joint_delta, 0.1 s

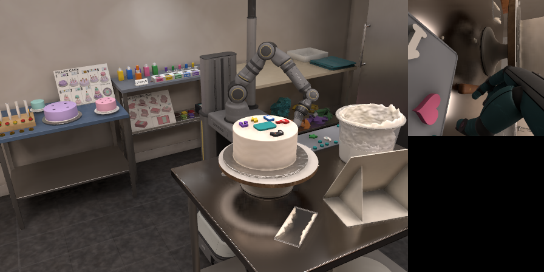R joints -62 29 -22 112 -34 70 90, 359 122 77, -35 -42 -84, 76 -65 0, 23, tips 12 15 104, 13 64 105, 5 37 62. Torso joints 593. Base. Camera 1787 -978 895, -83 37 -42, 43 90 -4

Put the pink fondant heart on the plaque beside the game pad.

R497528510491518497522501t500500500m500500500
